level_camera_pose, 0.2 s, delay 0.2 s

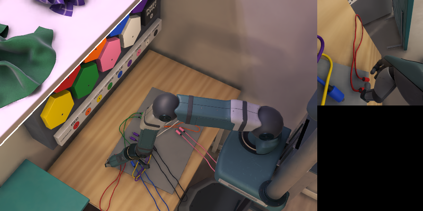R -185 1461 655, -22 87 45, -90 0 -44, 17, tips 17 25 107, 17 70 107, 6 44 74. Base. Camera 1493, 1 83 55, 100 -1 0
R454865414478587545410500456017t500500500i500500500m500500500 B500500500

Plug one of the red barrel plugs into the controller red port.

R454862414478587545410500456017m499500500
